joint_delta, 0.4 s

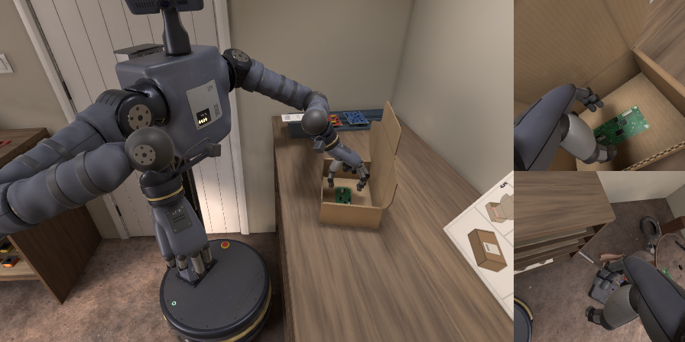R joints 0 79 12 135 73 -99 65, 359 -359 1013, -28 13 -95, 86 -40 -31, 37, tips 15 21 125, 24 72 125, 6 73 125, -10 40 66, -21 39 60. L joints 56 34 -68 116 27 -100 84, 520 126 915, 1 -2 -100, -95 -32 -1, 66, tips 15 -6 124, 24 -87 125, 6 -88 125, -9 -40 63, -22 -40 57. Torso joints 701. Base. Camera 671 -597 1439, -46 70 -55, 86 51 -5

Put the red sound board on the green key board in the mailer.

R506505497502504501504501t500500500i500500500m500500500r500500500l500500500 L548566569581598430478530t500516499i500483500m500484500r500500503l500500502 T498 B500500500
